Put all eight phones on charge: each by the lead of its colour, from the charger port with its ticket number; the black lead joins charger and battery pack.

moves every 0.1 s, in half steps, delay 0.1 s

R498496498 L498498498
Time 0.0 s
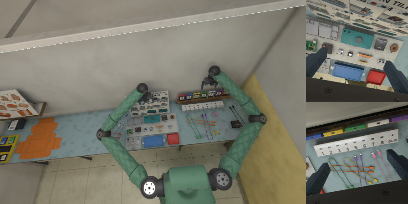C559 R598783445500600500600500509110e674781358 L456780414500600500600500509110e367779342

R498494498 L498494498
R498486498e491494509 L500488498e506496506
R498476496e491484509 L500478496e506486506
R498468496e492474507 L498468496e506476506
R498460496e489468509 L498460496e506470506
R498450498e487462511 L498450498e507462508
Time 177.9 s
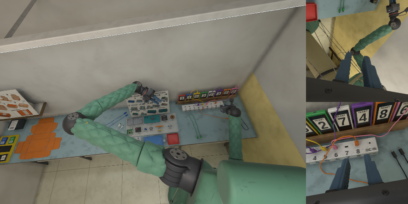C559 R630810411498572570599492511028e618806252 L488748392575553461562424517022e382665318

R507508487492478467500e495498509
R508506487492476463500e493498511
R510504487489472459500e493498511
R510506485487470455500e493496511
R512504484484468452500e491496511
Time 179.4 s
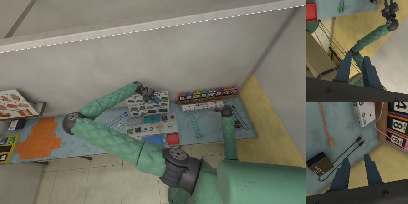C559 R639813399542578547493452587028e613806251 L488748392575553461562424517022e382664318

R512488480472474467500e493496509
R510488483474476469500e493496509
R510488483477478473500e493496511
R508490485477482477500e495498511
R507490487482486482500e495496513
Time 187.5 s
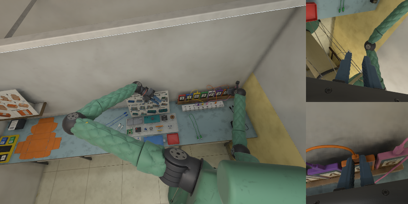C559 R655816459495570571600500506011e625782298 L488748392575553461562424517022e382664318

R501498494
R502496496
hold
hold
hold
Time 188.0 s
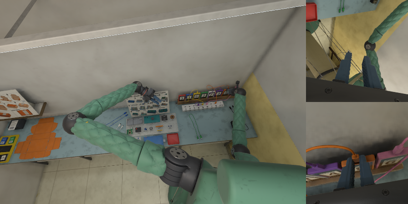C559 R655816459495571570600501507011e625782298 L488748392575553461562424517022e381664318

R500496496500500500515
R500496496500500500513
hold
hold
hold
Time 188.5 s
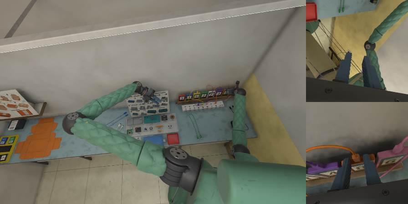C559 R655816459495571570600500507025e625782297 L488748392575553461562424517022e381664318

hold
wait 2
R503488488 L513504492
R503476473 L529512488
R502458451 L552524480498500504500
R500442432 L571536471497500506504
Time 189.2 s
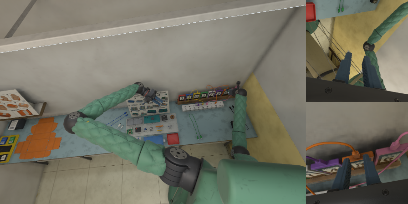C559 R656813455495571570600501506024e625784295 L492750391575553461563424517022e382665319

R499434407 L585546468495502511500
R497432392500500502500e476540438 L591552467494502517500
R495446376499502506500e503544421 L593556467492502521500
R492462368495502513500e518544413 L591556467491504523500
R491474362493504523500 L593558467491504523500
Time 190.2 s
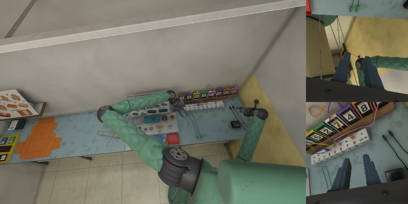C559 R652792390475573564594535497024e616805254 L539782375550568447586455522026e403703349

R491486356485508544500e470516435 L581574470491504525500
R491488360487508544500e493516422 L575576471491502523500
R491488360487508544500e520516401 L571578473491502523500
R491490354485508544500e557516368 L571584473491504523500
R491490358485508544500e567508357 L564588476491504523500
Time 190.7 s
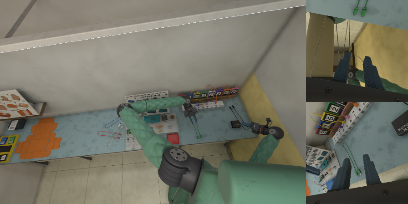C559 R649789353453566558572567483024e612810231 L560804368532572438595478523026e426724364

R491490356485508544500e558498348 L558594477491504525500
R491488356487508544500e548486345 L548598482492504521500
R489488358487506544500e515480359 L541600485494502517500
R489490358489506540500e477478378 L529600487495502513500
R488490366492506531500e488468368 L517588492499502506500
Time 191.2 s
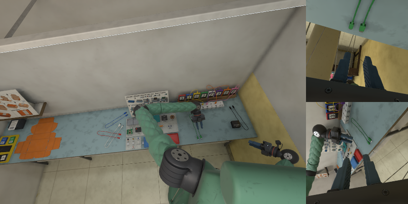C559 R647786315434551555540586469024e623809189 L574831363516571431598498520026e451741371

R490492380495504523500e499462373 L507566495500500504500
R494494400498502514500e487466407 L504538498
R497496428499500508500e481476444 L502518500
R499498456e491488473
R499498478
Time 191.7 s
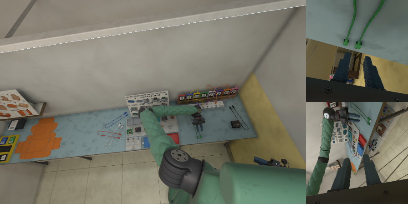C559 R645785289429543556526590464024e617800160 L576844363514571431598501520026e459749370

hold
hold
hold
hold
hold
hold
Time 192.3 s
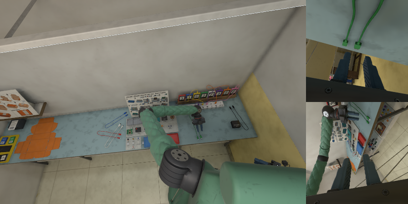C559 R645785287429543555526590464024e616799157 L576844363514571431598501520026e459749370

R500500496 L498498498
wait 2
L502496498
hold
L503500492
L504504483
L507514471
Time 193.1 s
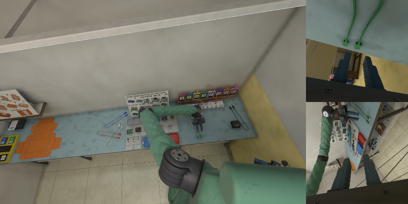C559 R645785287429543555526590464024e616799157 L576844363514571431598501520026e459749370

L509524461502498498500
L511532458
L508534467
L506528479
L501520490
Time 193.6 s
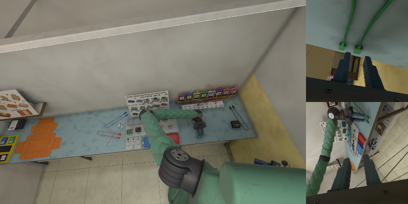C559 R645785287429543555526590464024e616799157 L578850355515571431598500521026e461754367

L500512496
hold
L502498498
L502498496500500500474
hold
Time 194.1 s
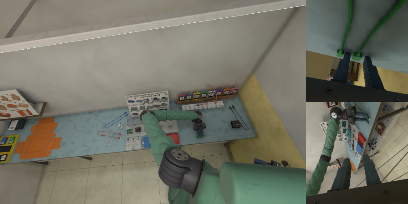C559 R645785287429543555526590464024e616799157 L578855353515571431598499521026e462756366

hold
hold
hold
hold
L500482500
L498466504
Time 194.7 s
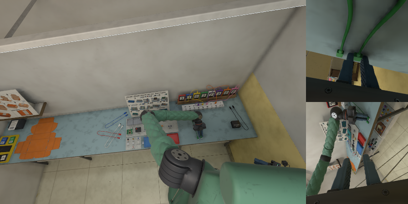C559 R645785287428543555526590464024e616799157 L578854353515571431598500521015e462756366

L494446521506502501500
L489430542516502502500e481450528
L484428570539502505500
L479436591559504509500
L474452606574506511500
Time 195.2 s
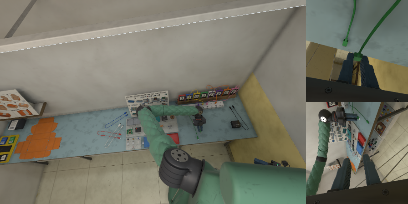C559 R645785287428543555526590464024e616799157 L575839365512584447598498519015e456745371

L472462618582508512500
L472474618584508512500
L472480620586508512500
L472486622588506514500e505490507
L472492622586506512500e511502505
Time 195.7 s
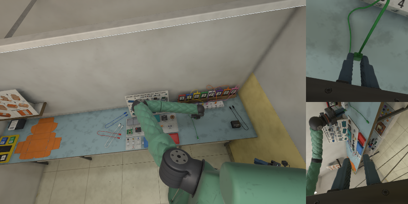C559 R645785287429543555526590464024e616799157 L567831397500598519599498511015e451731376

L473512614580506511500e518520498
L476530604568506510500e525536493
L485538590545504507500e530532496
L493536577523502503500e529520503
L495522559e523510505
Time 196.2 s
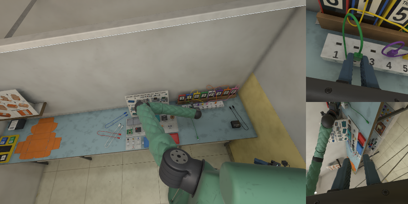C559 R645785287429543555526590464024e616799157 L562837426495572570600501506015e455735376

L496510537e515504504
L498500516
hold
hold
hold
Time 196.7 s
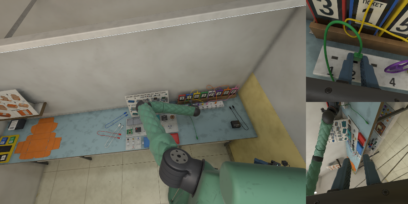C559 R645785287429543555526590464024e616799157 L561840433495571571600501506015e457736377

hold
hold
hold
L502498498
hold
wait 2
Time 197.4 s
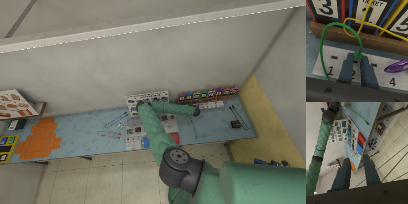C559 R645785287429543555526590464024e616799157 L561840433495571571600501506015e457736377

L500498496502500500500
L500500496504498500500
L500502496504498500500
L500504496
L500508496
L500510498
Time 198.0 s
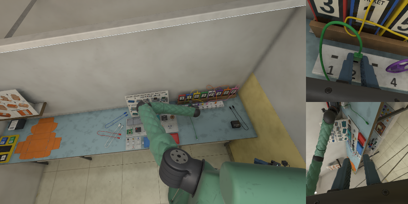C559 R645785287429543555526590464024e616799157 L561841433495569572600501507015e458738376

L500510500
L500512500
L500516500
L500518502
hold
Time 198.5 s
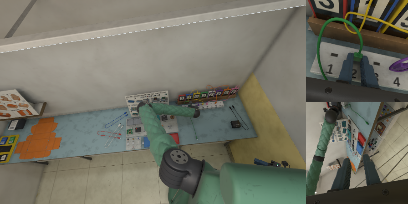C559 R645785287429543555526590464024e616799157 L561844433495569572600501507015e459739376

hold
L500504500
L500496498
hold
hold
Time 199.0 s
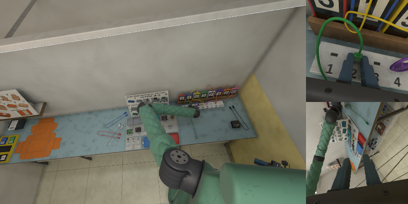C559 R645785287428543555526590464024e616799158 L561844433495569572600501507015e458740375

hold
hold
L500496498500500500515
L500496498500500500513
Le509496507
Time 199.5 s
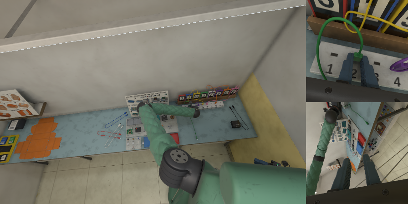C559 R645785287429543555526590464024e616799157 L561844433495569572600501506015e458739375

hold
hold
hold
hold
L503488488
L503480473
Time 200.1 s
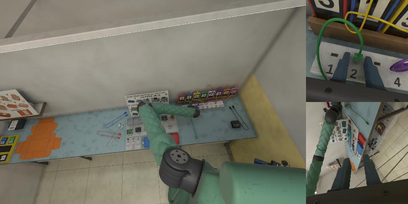C559 R645785287429543555526590464024e616799157 L561844433495569572600501506028e458739376

L504472449498500500500
L503470427490500499503e488492497
L507472410468498498500e482480502
L508476400445496495500e478472505
L508482396429496492495e479470507
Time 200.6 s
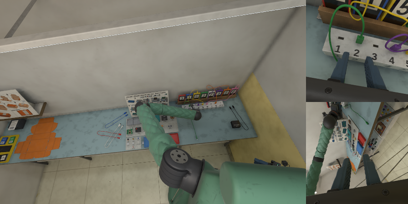C559 R644785287429543555526590464024e616799157 L562838418495577564600500507031e454736375

L508486398420498491494e483472506
L510488398416498492500e491480505
L510490398414496492500
L510494398416496492500
L510498398416496490500
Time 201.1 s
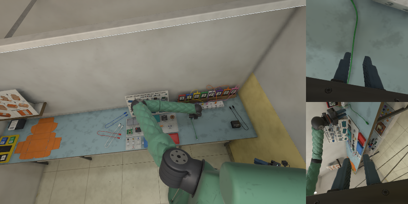C559 R645785287429543555526590464024e616799157 L564835391501600498599500510025e449730376

L510502400418496490500
L509510404424496491503
L508520416443496495500
L508530431461498497500e524544485
L504532453480500498495e521530491
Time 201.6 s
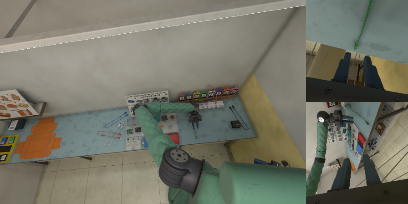C559 R645785287429543555526590464024e616799157 L566838366509577437599500514028e451740372

L501526478
L503512492
hold
hold
hold
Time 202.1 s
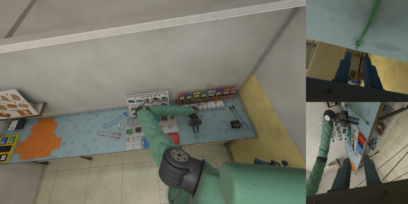C559 R645785287429543555526590464024e616799157 L566844360509571430599501514023e454745370

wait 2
L501502488
L503508475
L506518463500502498500
L507528455500504498500
L505534459
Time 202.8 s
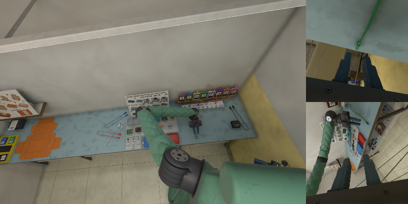C559 R645785287429543555526590464024e616799157 L567846356509571430599500513023e454746369

L505532471
L502526484
L501518492
L500508496
hold
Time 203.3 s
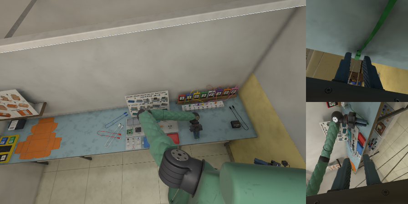C559 R645785287429543555526590464024e616799157 L568854349509570430599500512023e457751367

hold
L500496498500500500477
hold
L502498500
hold
hold
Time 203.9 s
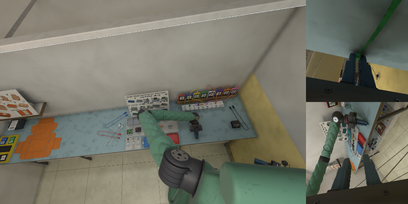C559 R645785287429543555526590464024e616799157 L568854349509570429599500512008e457751367

hold
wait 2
L500484496
L501468494
L500442484502502500500e487474512
L500426468500508500500e488470516
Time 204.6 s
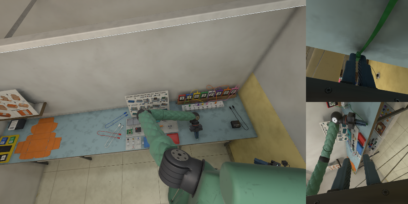C559 R645785287428543555526590464024e616799157 L568851349509571430599500512007e455750367

L500432448500528500500e513480521
L500450434498550500500
L502468435498564502500
L501484445498568502500
L502492451500570500500
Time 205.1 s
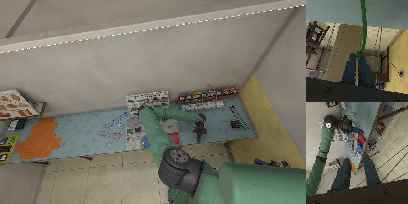C559 R644785287429543555526590464024e616799157 L567837336486571431598499480007e461746373

L505496457500570500500e600510524
L515500476500570500500e612504527
L524502499500568502500
L528502519500568502500
L526500531500568500500e610482523
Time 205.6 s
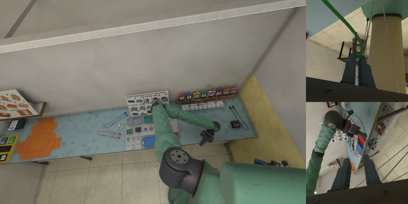C559 R645785287428543555526590464024e616799157 L570837329447570452566499425007e487748379

L523500538500570500500e617452534
L521500542502570500500e614446531
L521500542502568500500e593460517
L519502542500570500500e580468511
L517502542500568500500e570466510
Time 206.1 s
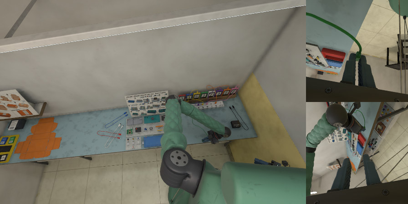C559 R645785287428543555526590464024e616799157 L577838339429570494508499400007e514738386

L517500542500568498500e564462511
L519500542500570498500e558456511
L519500540500568500500e551458508
L517500542500566500500e533468506
L519502542500568500500e525466509
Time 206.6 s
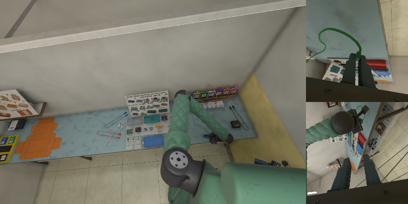C559 R645785287428543555526590464024e616799157 L582839351439570537447499415007e531728388

L517502540500568498500e525458511
L519502540500570498500e507464511
L519504540500566500500e465492510
L517506540500566498500e431510510
L517508544500568498500e413514510
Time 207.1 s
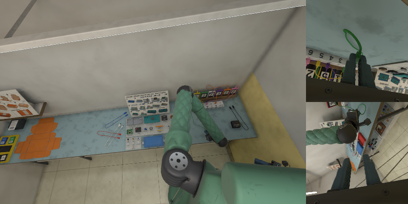C559 R645785287428543555526590464024e616799157 L588840362473571566407498464007e532720391

L522510548500566498500e406512507
L528520563500560498500e402518502
L533530573500548498500e407530493
L528540563500528498500e425552481
L520544548e444564472
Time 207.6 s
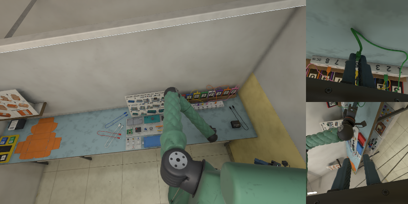C559 R645785287429543555526590464024e616799157 L595845377512571569402498519007e508725392

L509538527e465556474
L501526510500498498516e479540480
L498512502e491522489
hold
hold
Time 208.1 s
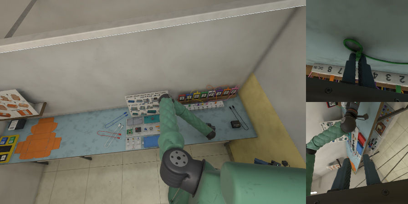C559 R645785287428543555526590464024e616799157 L598854384516571569403499523008e499737387

L498496498
L498484496
L497470490
L493458473
L489454457
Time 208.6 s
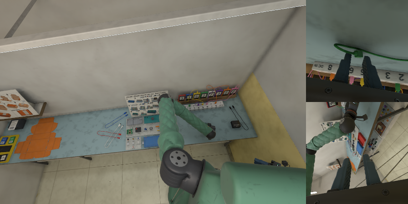C559 R645785287428543555526590464024e616799157 L598851384516571569403499523023e498735387

L489464455
L490478465
L494490481
hold
L500498500
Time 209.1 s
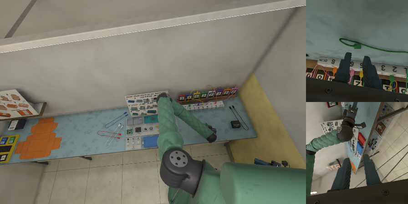C559 R645785287428543555526590464024e616799157 L596843375516571569403499523023e496734388

hold
hold
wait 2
L496498498
hold
hold
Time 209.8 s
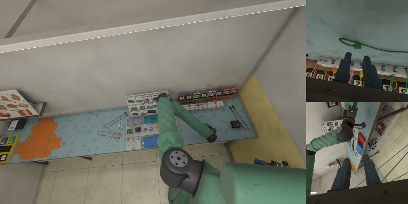C559 R645785287428543555526590464024e616799157 L596843375516571569403499523023e496734388

L500496498
hold
L500498502500498500496
L503500508498492500500
L501504512492480499500e510506497
L502506514484462498500e509514493
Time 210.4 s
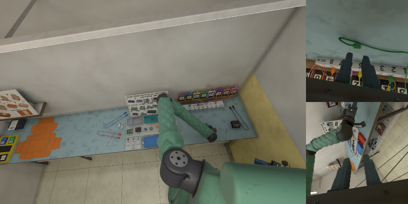C559 R645785287428543555526590464024e616799157 L596844376514571569402499521019e496735387

L502508518477450497500e507522489
L502510518475444495500e507528487
L500512516475442497500
L500512514475442497500
L504518514479456496500
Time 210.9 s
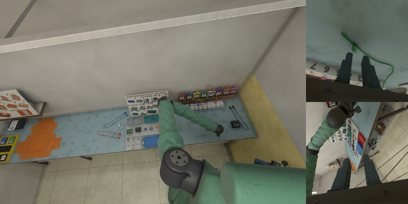C559 R645785287428543555526590464024e616799157 L596847381485585550405502470019e497741384

L504524518490476497500
L504526516496490498500
L501520510
L500512504500500500500
hold
